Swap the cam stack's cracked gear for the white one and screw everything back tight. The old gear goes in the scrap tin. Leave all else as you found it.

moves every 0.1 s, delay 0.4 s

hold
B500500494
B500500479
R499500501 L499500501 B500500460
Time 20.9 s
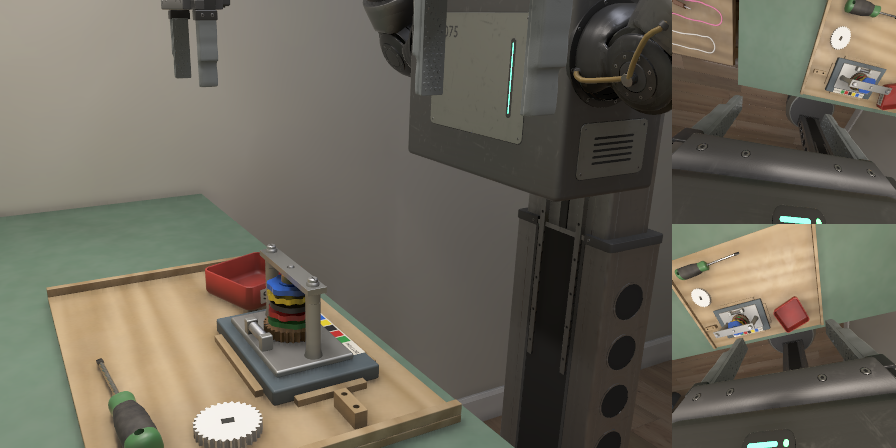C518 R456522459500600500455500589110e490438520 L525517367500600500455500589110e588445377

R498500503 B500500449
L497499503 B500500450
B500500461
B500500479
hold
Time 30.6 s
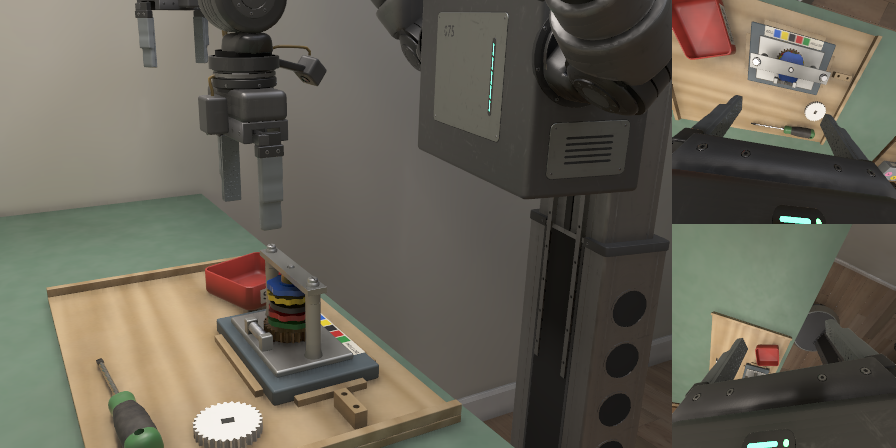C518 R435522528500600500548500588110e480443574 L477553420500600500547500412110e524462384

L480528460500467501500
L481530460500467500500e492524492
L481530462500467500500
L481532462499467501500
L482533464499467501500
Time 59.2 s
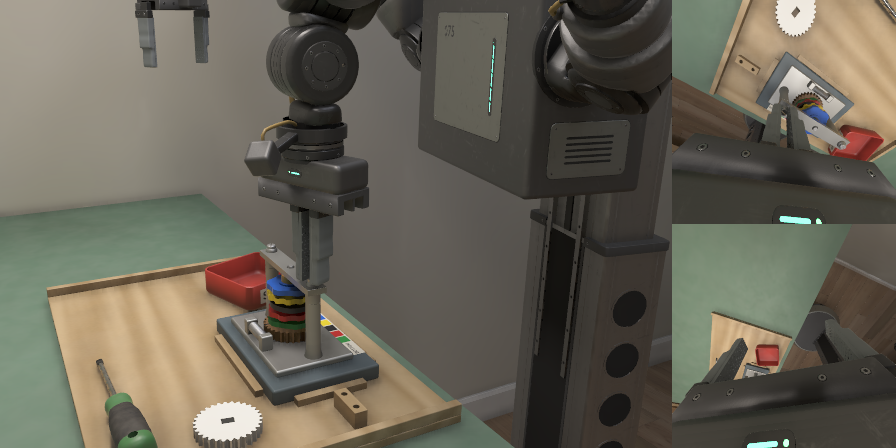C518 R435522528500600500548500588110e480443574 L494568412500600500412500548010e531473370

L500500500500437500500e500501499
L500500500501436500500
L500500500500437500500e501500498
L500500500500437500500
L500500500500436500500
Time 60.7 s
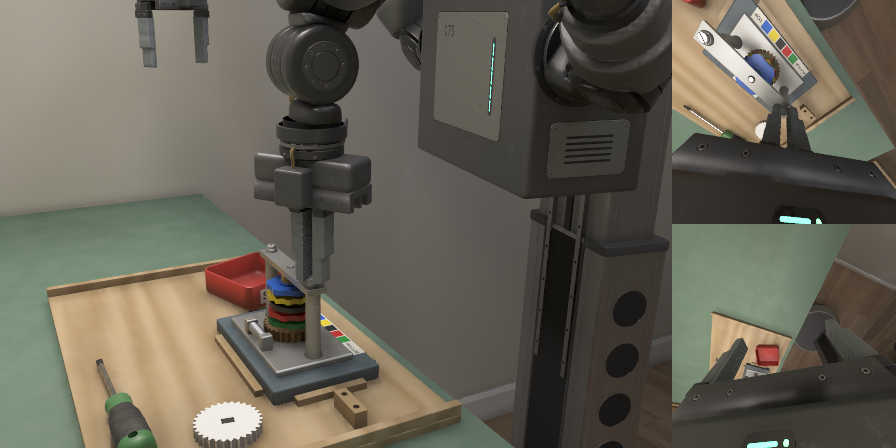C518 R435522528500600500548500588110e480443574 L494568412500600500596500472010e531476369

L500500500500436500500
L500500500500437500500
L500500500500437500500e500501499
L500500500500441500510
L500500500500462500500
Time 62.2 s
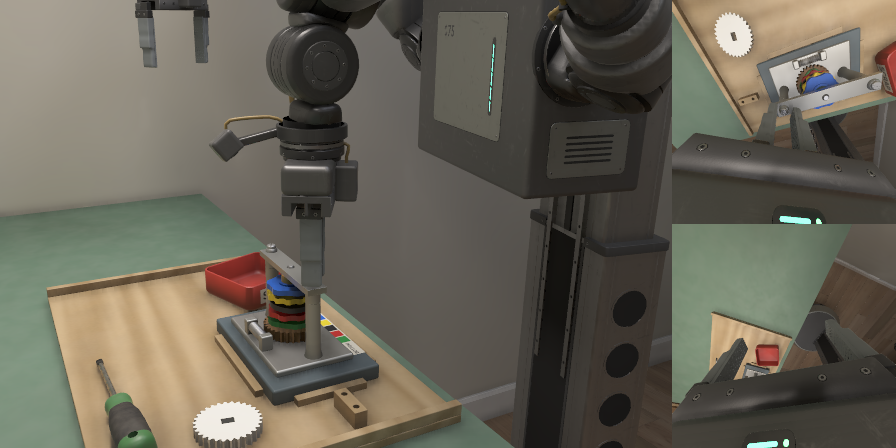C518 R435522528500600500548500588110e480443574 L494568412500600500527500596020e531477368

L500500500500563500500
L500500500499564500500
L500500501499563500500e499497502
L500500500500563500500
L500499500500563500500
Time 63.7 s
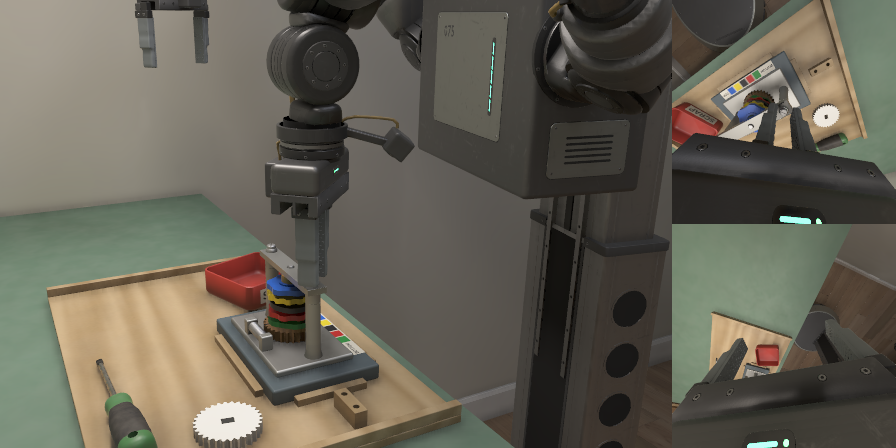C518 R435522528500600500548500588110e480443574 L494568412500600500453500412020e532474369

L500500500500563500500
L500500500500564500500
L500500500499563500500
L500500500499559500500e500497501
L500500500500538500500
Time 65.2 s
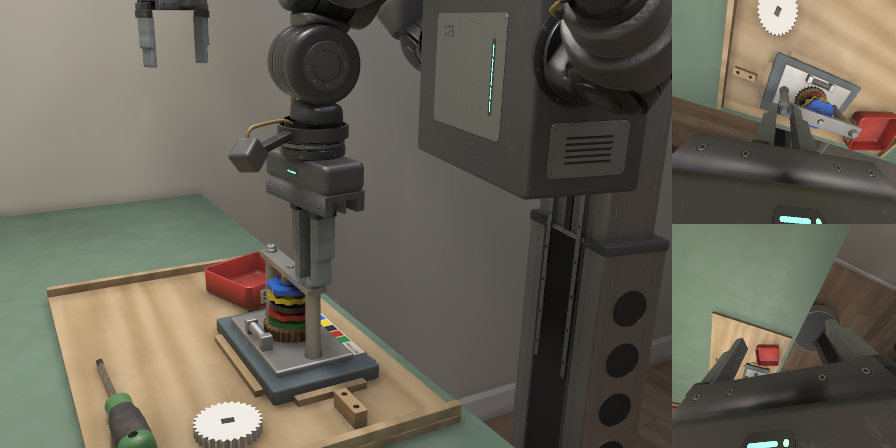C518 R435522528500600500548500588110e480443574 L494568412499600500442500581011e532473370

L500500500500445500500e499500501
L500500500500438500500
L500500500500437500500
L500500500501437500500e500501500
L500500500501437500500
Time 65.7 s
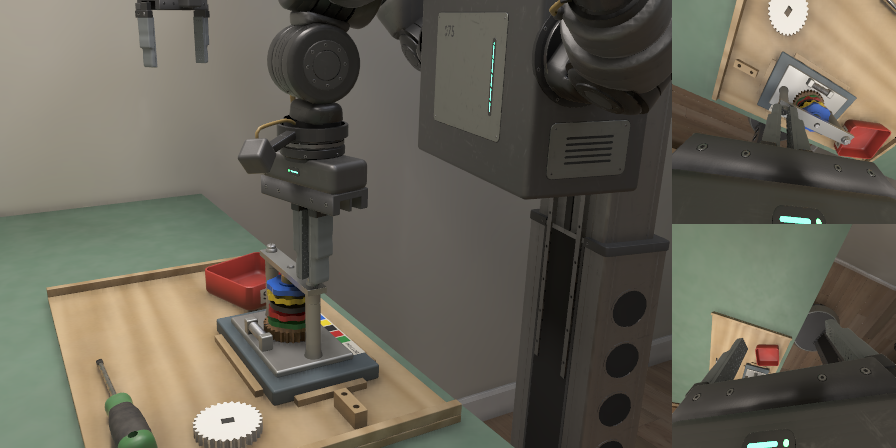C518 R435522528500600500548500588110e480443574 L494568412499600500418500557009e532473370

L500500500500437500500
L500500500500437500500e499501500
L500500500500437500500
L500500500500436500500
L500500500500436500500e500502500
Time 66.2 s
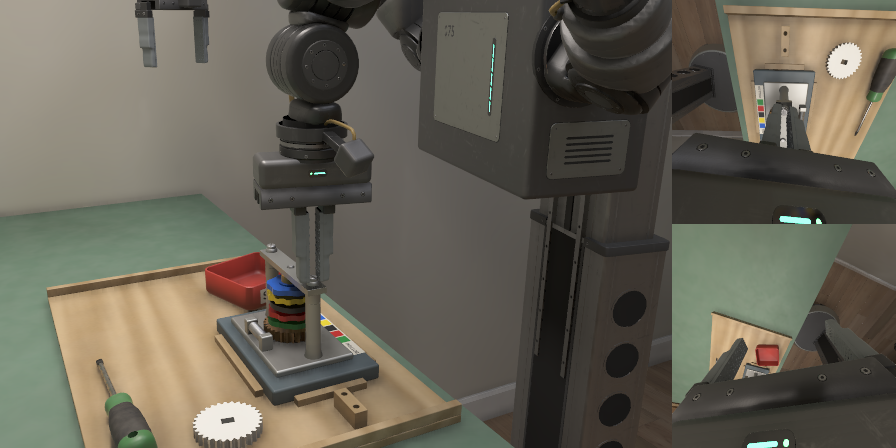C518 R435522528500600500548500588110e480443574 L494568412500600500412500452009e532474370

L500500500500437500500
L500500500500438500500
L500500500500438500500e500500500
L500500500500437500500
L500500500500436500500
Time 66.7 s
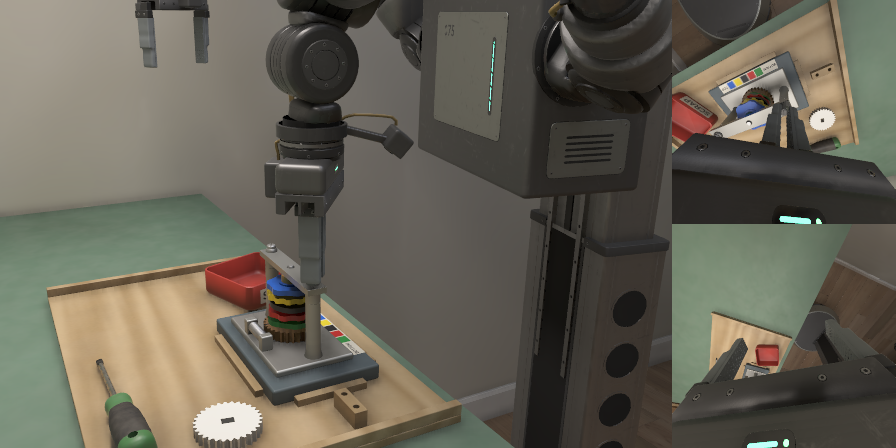C518 R435522528500600500548500588110e480443574 L494568412500600500506500400009e532475369

L500500500500437500500e499501500
L500500500500437500500
L500500500500436500500
L500500500500437500500e500501500
L500500500500437500500
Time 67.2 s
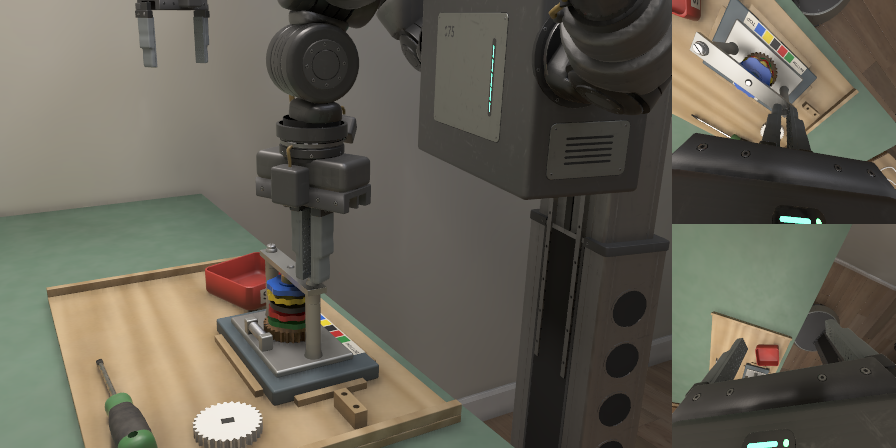C518 R435522528500600500548500588110e481443574 L494568412500600500592500461009e532475369

L500500500500437500500
L500500500500438500500e500501499
L500500500500437500500
L500500500500437500500
L500500500500450501511e501500499
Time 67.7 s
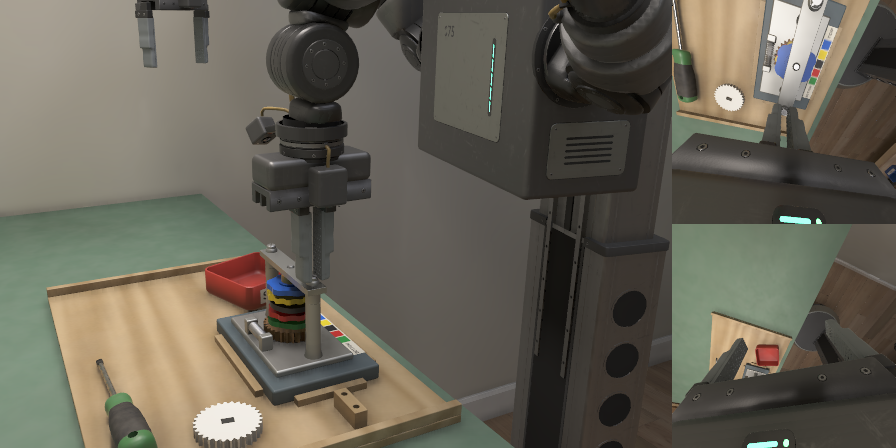C518 R435522528500600500548500588110e481443574 L494568412500600500574500567009e531477368

L500500500500474501500
hold
hold
L500500500500514500500
L500500500500538500500
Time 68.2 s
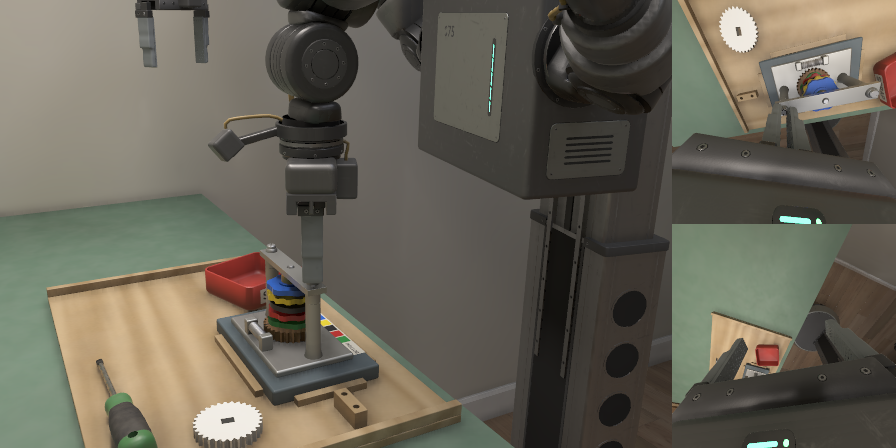C518 R435522528500600500548500588110e480443574 L494568412499600499485500599019e532477368

L500500500500556499500e500498500
L500500500500561499500
L500500500500563500500
L501500500500563500500e501498501
L501500500500563500500
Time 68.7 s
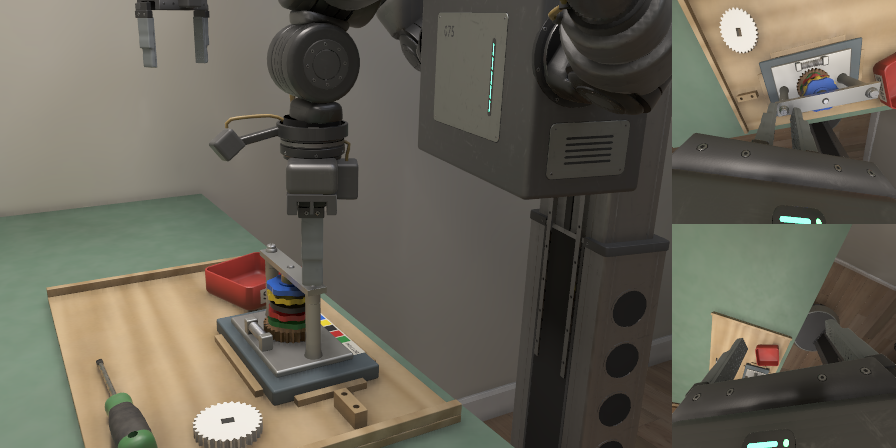C518 R435522528500600500548500588110e480443574 L494568412499600500517500599020e532477368

L500499500499563500500
L500499500499563500500e499497502
L500500500500563500500
L500500500500563500500e501497501
L500500500500564500500
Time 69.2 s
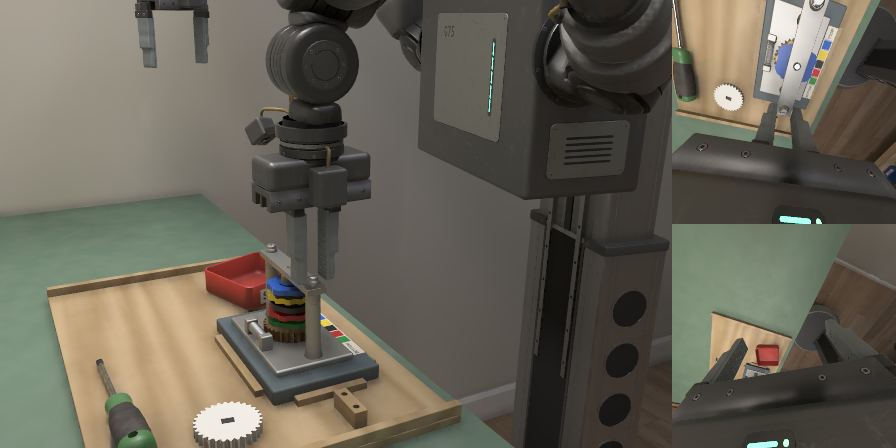C518 R435522528500600500548500588110e481443574 L494568412500600500596500528020e532476369

L500500500500564500500
L500500501500563500500e500497501
L500500500500563500500
L500499500500563500500
L501500500500563500500e501498501
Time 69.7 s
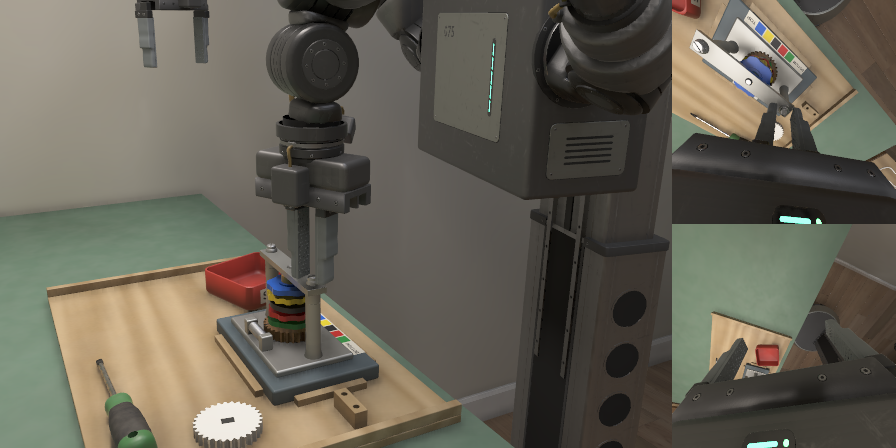C518 R435522528500600500548500588110e481443574 L494568412500600500567500426020e532475369

L500500500500563500500
L500500500500563500500
L500500500500563500500e500498501
L500500500500563500500
L500499500500563500500
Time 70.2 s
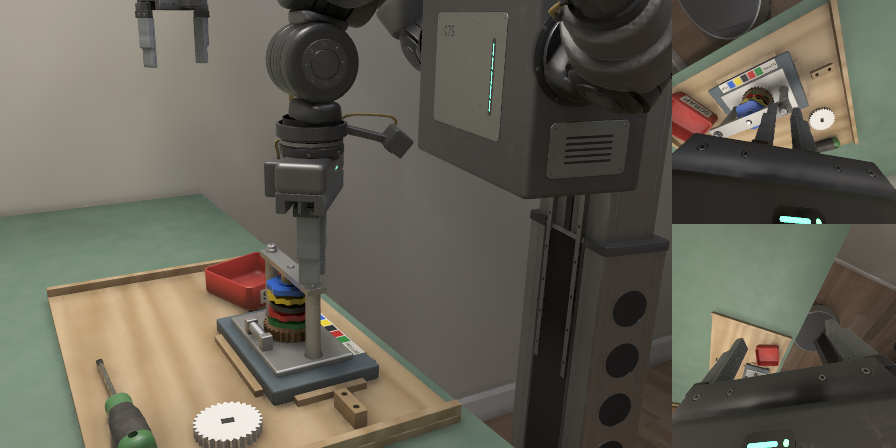C518 R435522528500600500548500588110e480443574 L494568412500600500462500407020e532474370

L500500500500564500500e500498501
L500500500500563500500
L500500500500563500500
L500500500500563500500e500497502
L500500500500550500500
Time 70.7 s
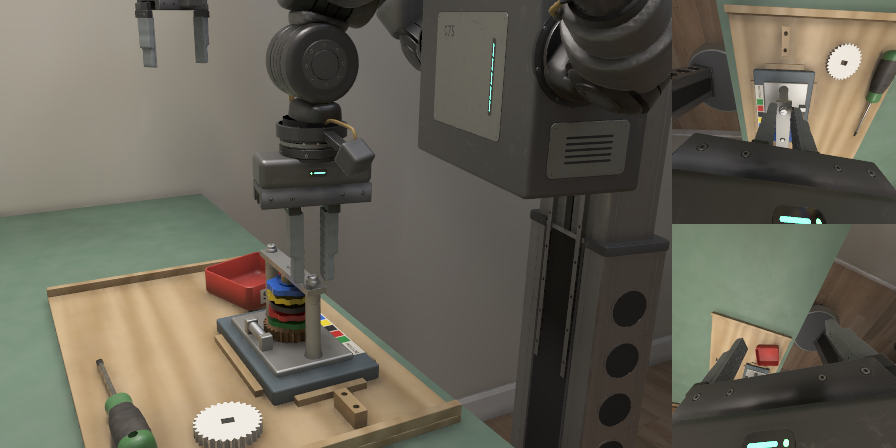C518 R435522528500600500548500588110e480443574 L494568412500600500400500494020e532473370

L500499500499526500500
L501500501500508500500
L501500500500501500500
L500500500
L500500500500499500480
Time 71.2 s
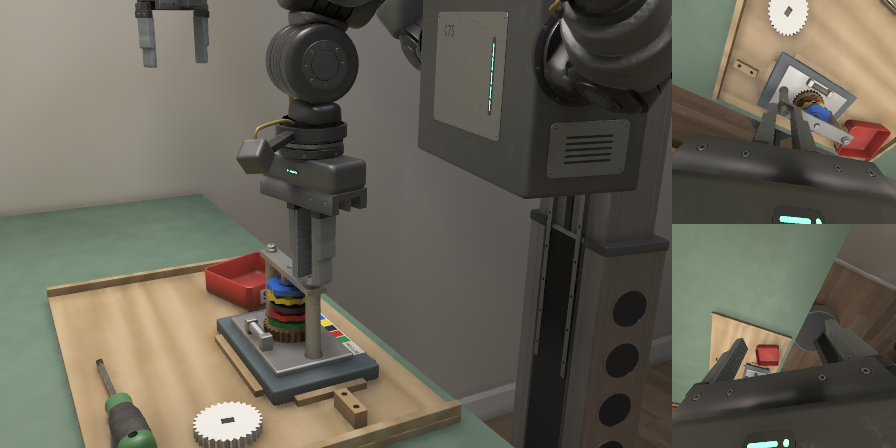C518 R435522528500600500548500588110e480443574 L494568412500600500440500580020e532472370

hold
hold
hold
L500500500500496500500
L500500500500475500500
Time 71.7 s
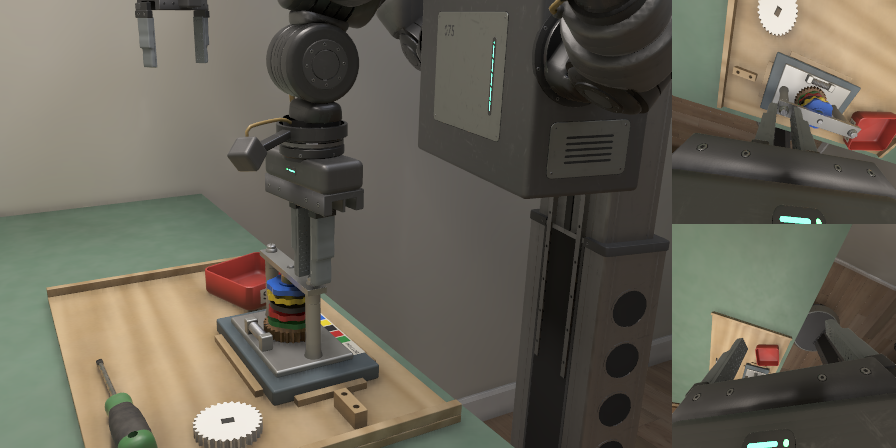C518 R435522528500600500548500588110e480443574 L494568412500600500442500581011e532472370

L500499500500453500500
L500500500500440500500e500501500
L500500500500437500500
L500500500500436500500
L500500500500437500500e500501499
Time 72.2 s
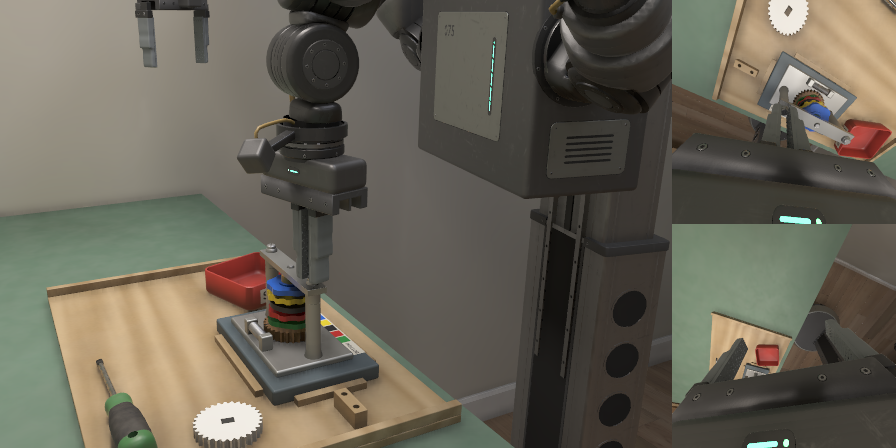C518 R435522528500600500548500588110e480443574 L494568412500600500419500558010e532473370

L500499500500436501500
L500499500500437501500
L500499500500437500500e500501499
L500499500500437500500
L500500500500437500500e500500500
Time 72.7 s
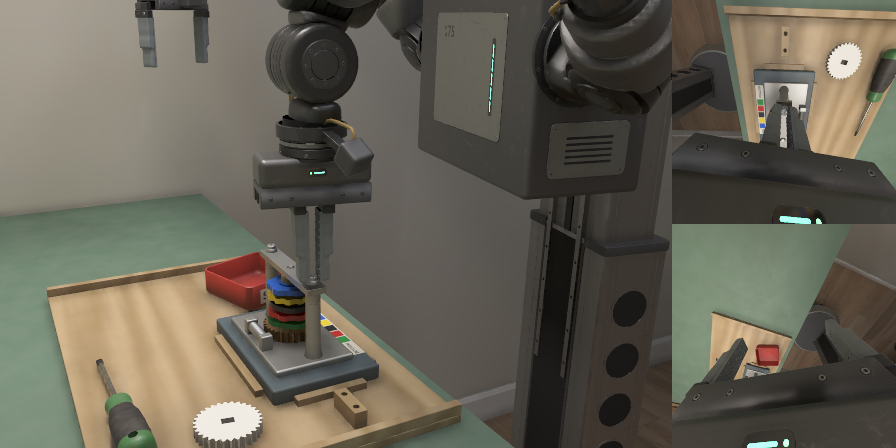C518 R435522528500600500548500588110e480443574 L494568412500600500412500452010e532474370

L500500500500436500500
L500500500500437500500
L500500500500437500500e500500499
L500500500500437500500
L500499500500437500500
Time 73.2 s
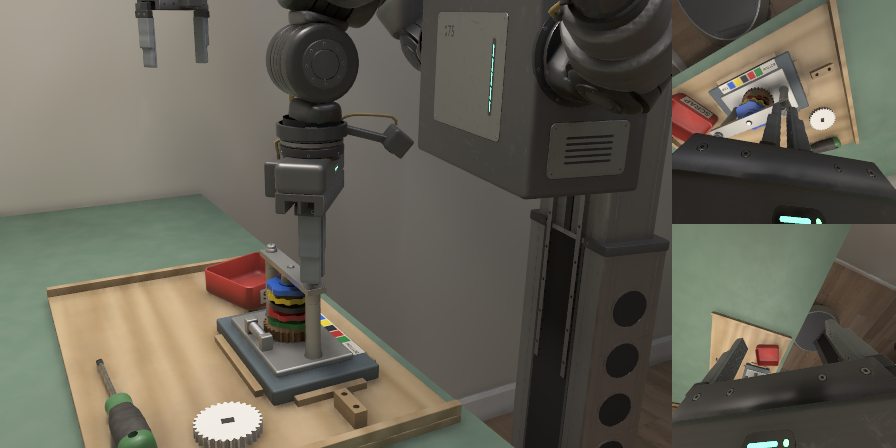C518 R435522528500600500548500588110e480443574 L494568412500600500505500400010e532474369

L500500500500436500500e501501499
L500500500500437500500
L500500500500437500500
L500500500500437500500e500501499
L500500500500437500500
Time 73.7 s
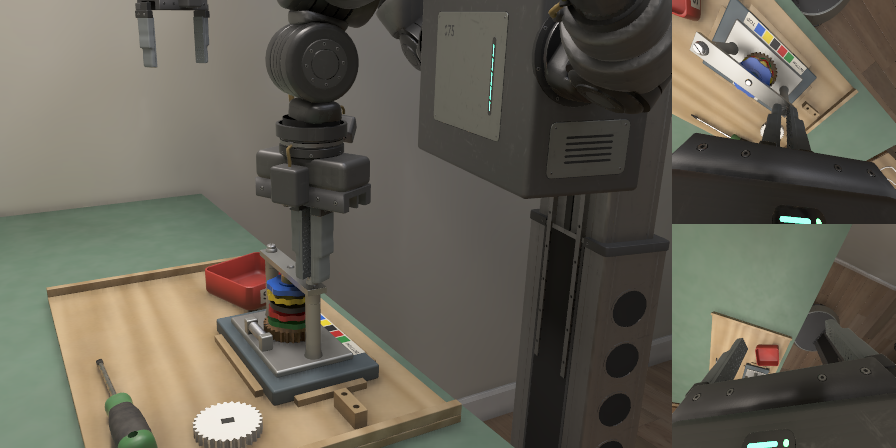C518 R435522528500600500548500588110e480443574 L494568412500600500592500462010e532475369

L500500500500437500500
L500500500500437500500e500501500
L500500500500437500500
L500500500500437500500
L500500500500440500511e500500500
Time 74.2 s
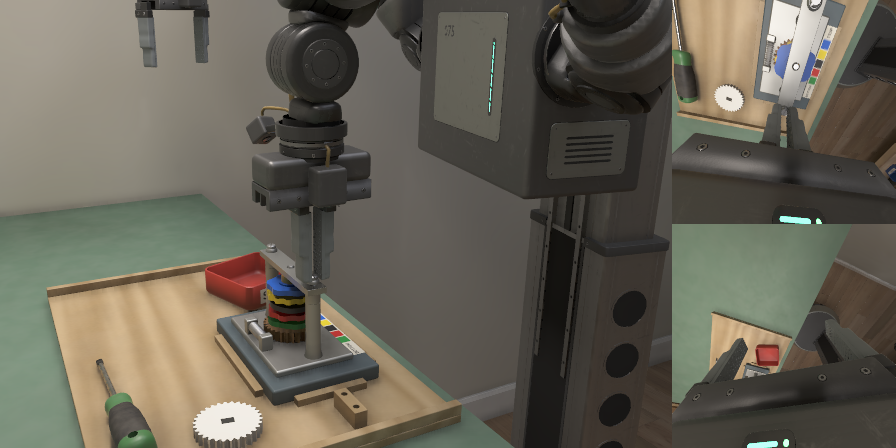C518 R435522528500600500548500588110e480443574 L494568412500600500575500566010e532476368

L500500500500462500500
L500500500500485500500
hold
L500500500500504500500
L500500500500525500500
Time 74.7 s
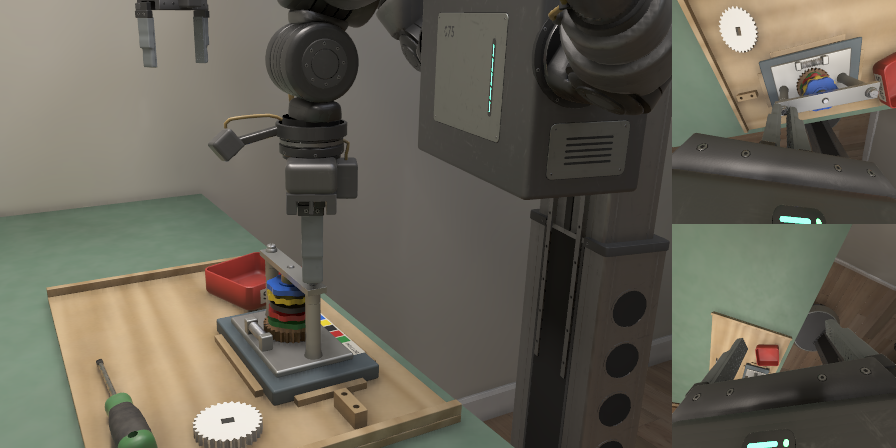C518 R435522528500600500548500588110e481443574 L494568412500600500486500599015e532476368

L500499500500547500500
L501499500500559500500e500498501
L501500500500563500500
L500500500500564500500
L500500500500563500500e500497502
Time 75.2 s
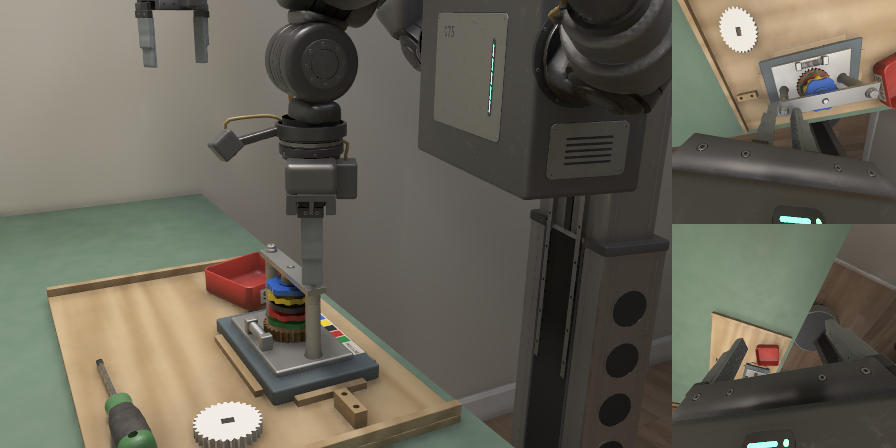C518 R435522528500600500548500588110e481443574 L494568412500600500516500599021e532477368

L500500500500563500500
L500500500500562501500
L500499500500562501500e500498502
L500500500499562500500
L500500500499563500500
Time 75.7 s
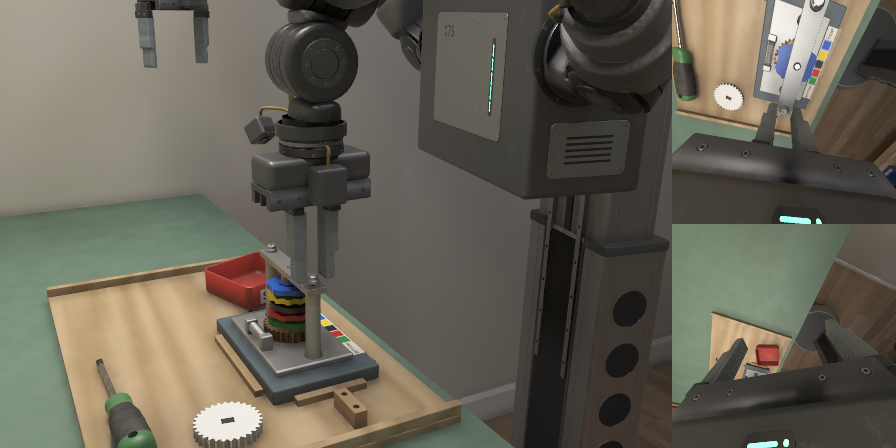C518 R435522528500600500548500588110e480443574 L494568412500600500596500529021e532476369

L500500500500563500500e500498502
L500499500500562500500
L500499500500563500500
L501500500500563500500e500499501
L500500500500563500500
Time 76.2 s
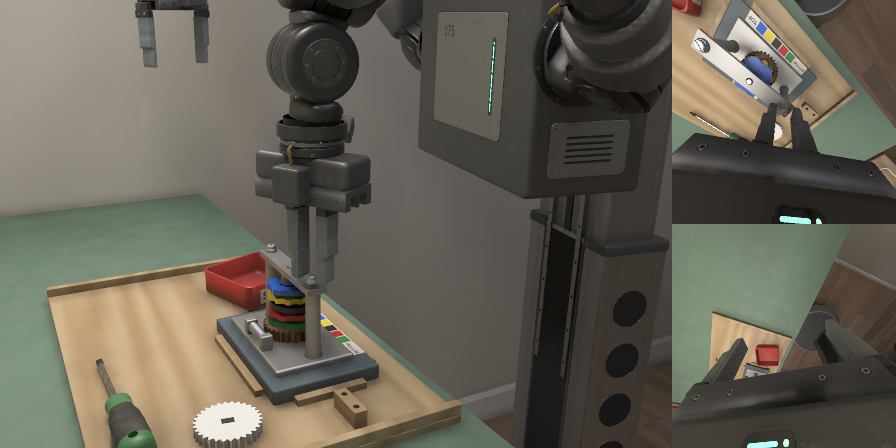C518 R435522528500600500548500588110e480443574 L494568412500600500569500428021e532475369

L500500500500563500500
L500500500500563500500e500498502
L500500500500563500500
L500500500500563500500
L500500500500563500500e500497502
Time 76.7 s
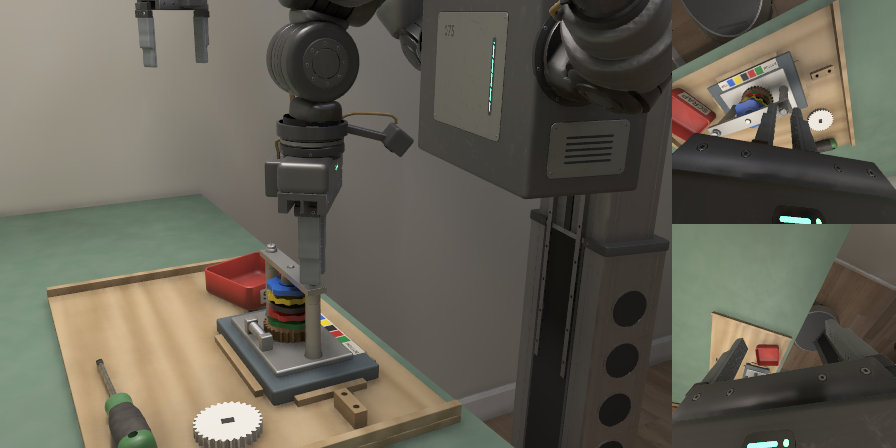C518 R435522528500600500548500588110e480443574 L494567412500600500466500406021e532474369

L500500500500563500500
L500499500500562500500
L501500500500562500500
L501500500500562500500e500497502
L500500500500559500500
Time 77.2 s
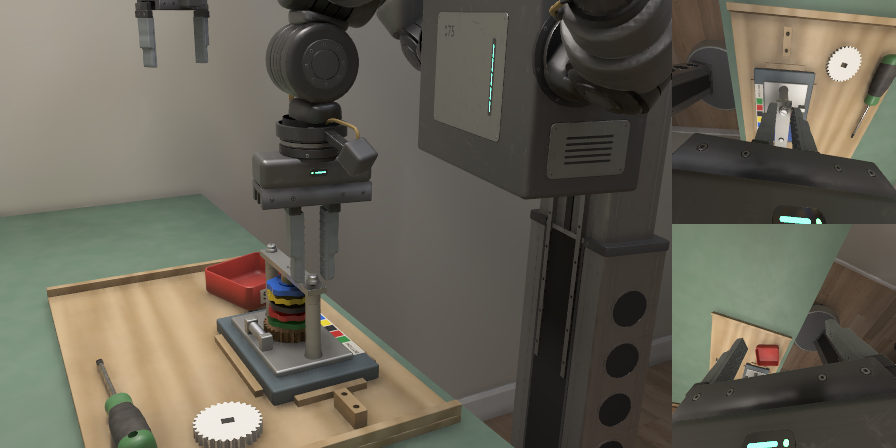C518 R435522528500600500548500588110e480443574 L494568412500600500401500489021e532473370

L500499501499538500500
L500500501499515500500
L500500500500503500500
hold
hold
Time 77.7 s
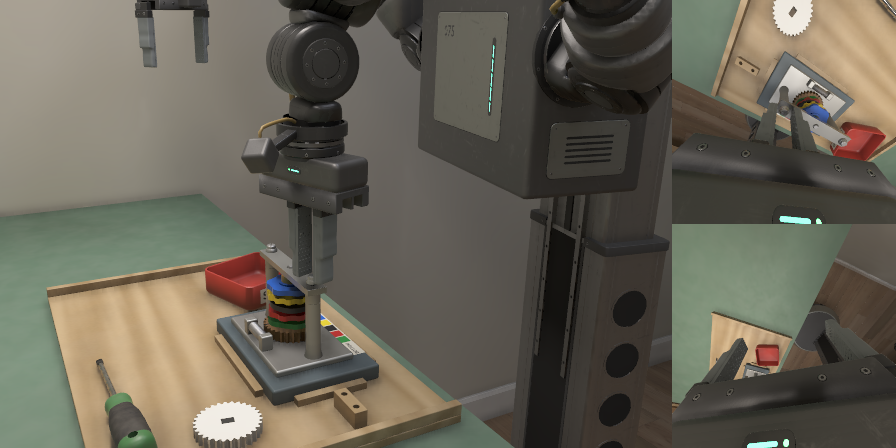C518 R435522528500600500548500588110e480443574 L494568412500600500435500576021e532472370

hold
L500500500500500500480
hold
hold
hold
hold
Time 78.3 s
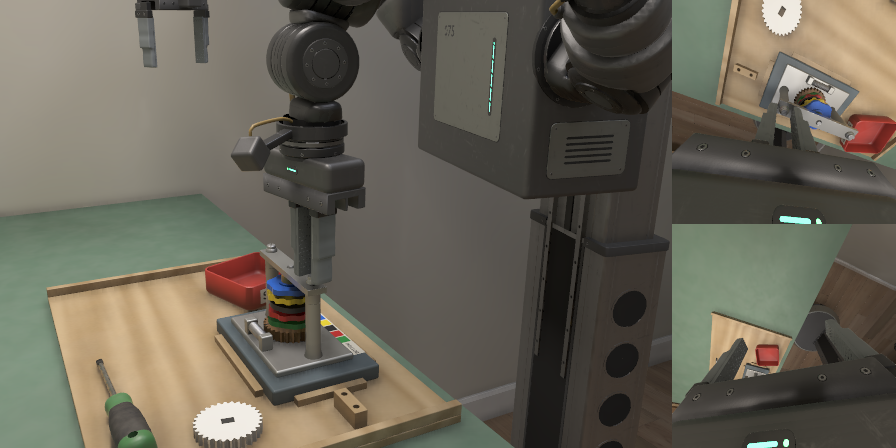C518 R435522528500600500548500588110e480443574 L494568412500600500438500578021e532472370

hold
L500500500500486500500
L500500500500463500500
L500500500500445500500e500500500
L500500500500439500500
L500500500500438500500
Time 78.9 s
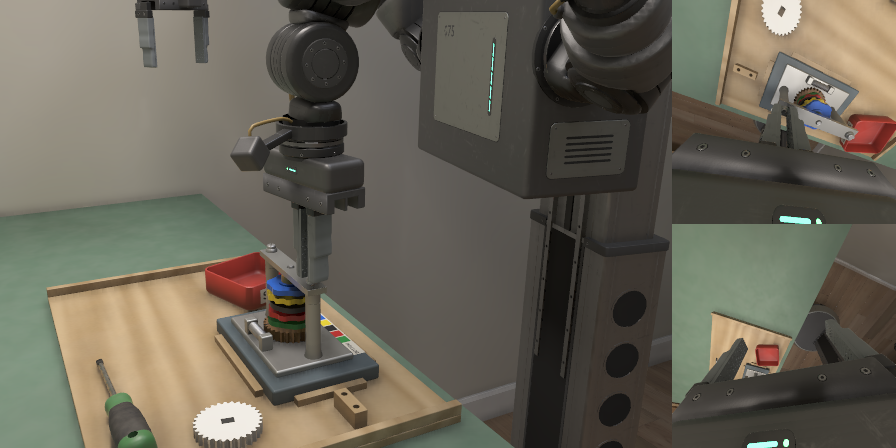C518 R435522528500600500548500588110e480443574 L494568412500600500436500577010e532473370

L500500500500437500500e500501499
L500500500500437501500
L500500500500438501500
L500500500500437500500e500501499
L500500500500437500500
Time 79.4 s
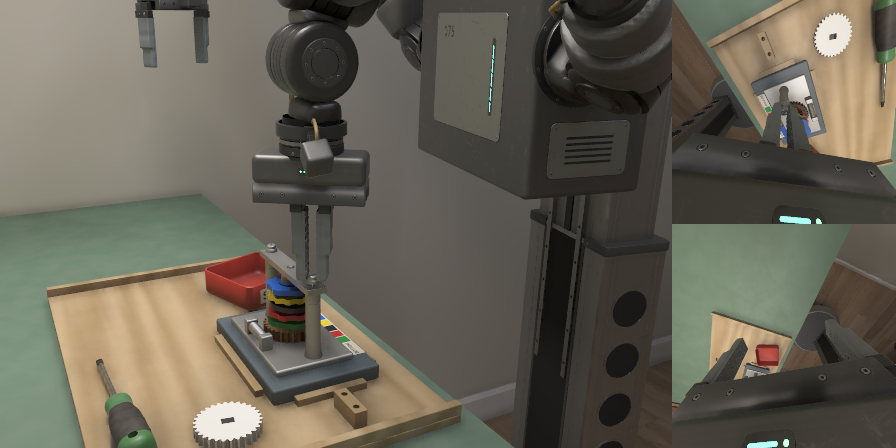C518 R435522528500600500548500588110e480443574 L494568412500600500400500490010e532473370

L500500500500438500500
L500500500500437500500e500501499
L500500500500437500500
L500500500500437500500
L500500500500438500500e501500499
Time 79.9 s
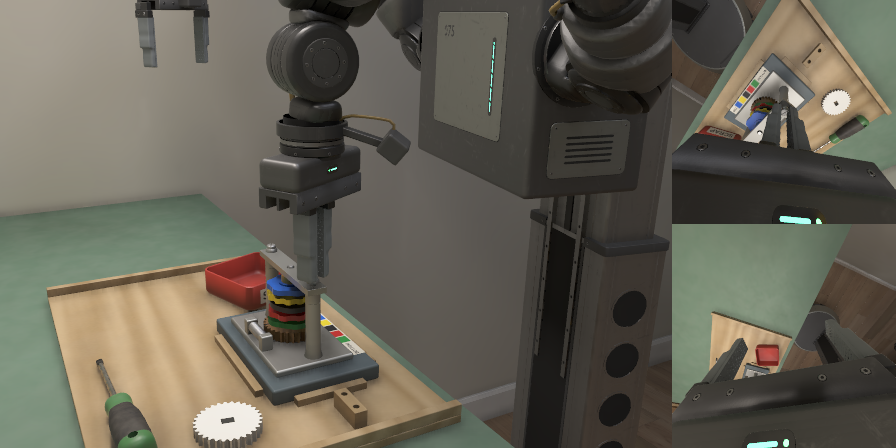C518 R435522528500600500548500588110e480443574 L494567412500600500465500406010e532474369

L500500500500438501500
L500500500500437501500
L500500500500437500500e499501500
L500500500500438500500
L500500500500437500500
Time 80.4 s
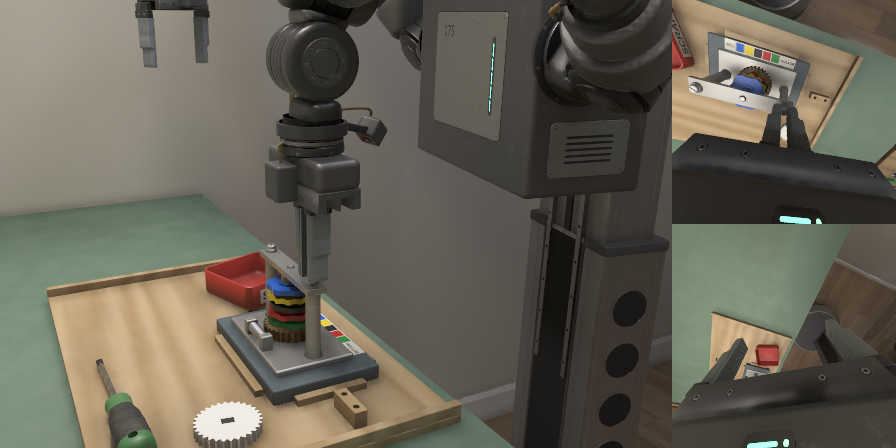C518 R435522528500600500548500588110e480443574 L494567412500600500568500427010e532475369

L500500499500437500500e501501498
L500500500501438500500
L500500500500437500500e500499500
L500500500500437500500
L500500500500437500500
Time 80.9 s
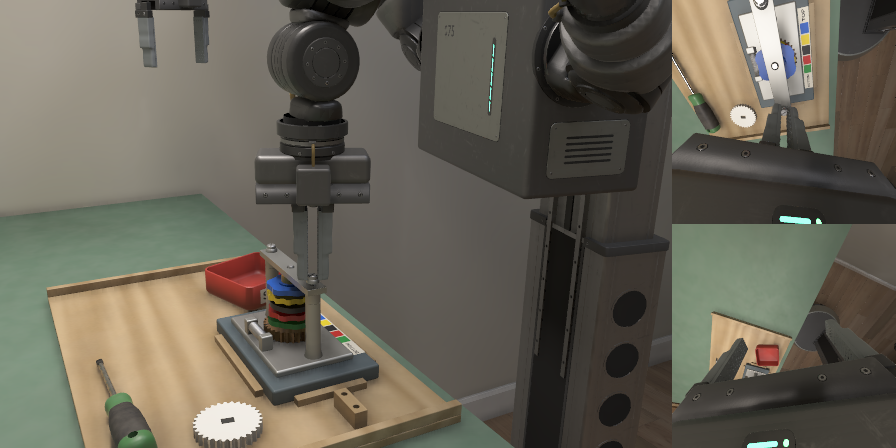C518 R435522528500600500548500588110e480443574 L494567412500600499596500529010e531476369

L500500500500437500500e501501498
L501499500500451500500
L501497500500475500500
hold
L500498500500499500500
